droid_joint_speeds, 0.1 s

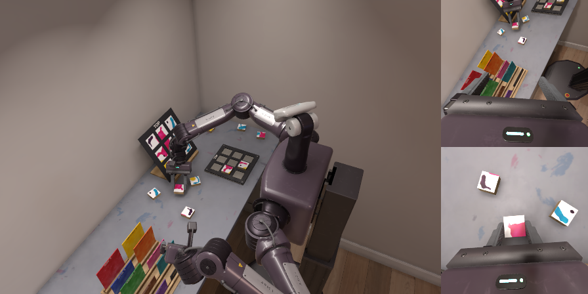R joints 100 16 -118 69 -53 39 -140, 561 -14 43, -16 41 -90, 93 36 0, 45. L joints 86 137 -51 138 -65 52 -132, 285 353 286, 49 -47 -73, -86 -40 -32, 110. Torso joints 704. Base. Camera -65 734 1180, 34 -65 -68, -89 -45 -3

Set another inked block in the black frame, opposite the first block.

[0.06, 0.67, 0.44, 0.78, -0.11, -0.69, 1.00, 0.68, 0.00, 0.00, 0.00, 0.00, 0.00, 0.00, 0.00, 0.00, 0.000, 0.000, 0.000, 0.00]
